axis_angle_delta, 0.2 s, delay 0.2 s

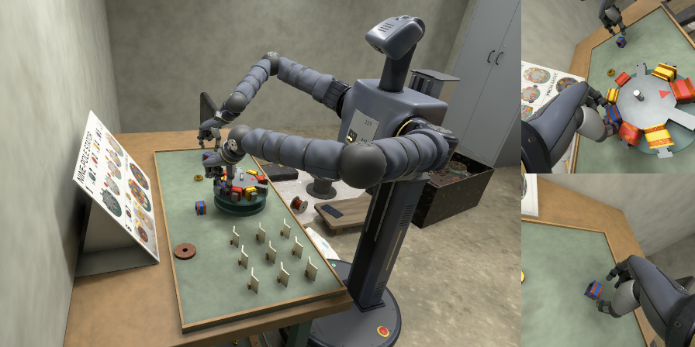R 530 -354 73, 0 0 -100, 71 -70 0, 27, tips 15 18 124, 15 75 126, 7 44 74, -10 41 66, -22 39 59. L 561 -28 99, -2 -1 -100, -34 94 0, 17, tips 15 -24 124, 15 -66 126, 6 -45 62, -10 -43 56, -22 -42 51. Base. Camera 795 808 628, -34 -81 -48, -93 34 9

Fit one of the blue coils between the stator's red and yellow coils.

right position: 0.0 0.0 0.0; gripper: 2.6; thumb: 0.0 0.0 0.0; index: 0.0 0.0 0.0; middle: 0.0 0.0 0.0; ring: 0.0 0.0 0.0; little: 0.0 0.0 0.0
left position: 0.0 0.0 1.1; rotation: 0.01 0.09 -1.00 0.5; gripper: 2.2; thumb: 0.0 0.4 0.0; index: 0.0 -0.4 0.0; middle: 0.0 0.0 0.0; ring: 0.0 0.0 0.0; little: 0.1 0.1 0.0
base: 0.0 0.0 0.0
